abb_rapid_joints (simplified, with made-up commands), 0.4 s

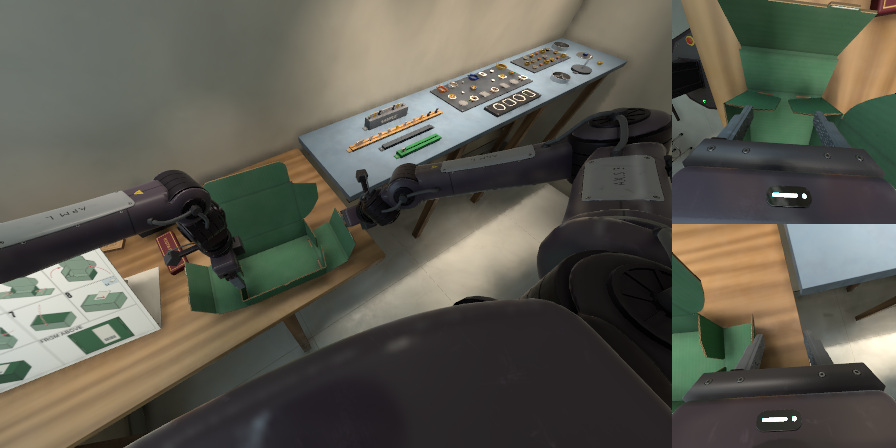R joints 83 64 -117 113 -30 -37 -59, 509 -263 90, 56 0 -83, 0 -100 0, 56. L joints 87 24 -110 88 -69 -2 66, 479 92 87, -1 0 -100, 100 2 -1, 87. Torso joints 796. Base. Camera 120 -32 696, 52 -23 -82, -41 -91 0
T_ROB_R: MoveAbsJ [83.1,64.3,-116.9,112.9,-30.2,-37.0,-58.6], v10, fine, tool0;
T_ROB_R: g_MoveTo 56.4;
T_ROB_L: MoveAbsJ [87.4,23.6,-110.4,88.5,-68.6,-1.7,65.8], v10, fine, tool0;
T_ROB_L: g_MoveTo 87.2;
Set_torso [796.3];
Set_base [0.0,0.0,0.0];

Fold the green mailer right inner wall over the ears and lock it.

T_ROB_R: MoveAbsJ [84.8,55.3,-112.3,115.4,-43.2,-41.3,-43.9], v200, fine, tool0;
T_ROB_R: g_MoveTo 56.5;
T_ROB_L: MoveAbsJ [86.1,23.3,-111.2,87.9,-67.8,-2.3,65.6], v30, fine, tool0;
T_ROB_L: g_MoveTo 62.2;
Set_torso [794.8];
Set_base [0.0,0.1,0.0];
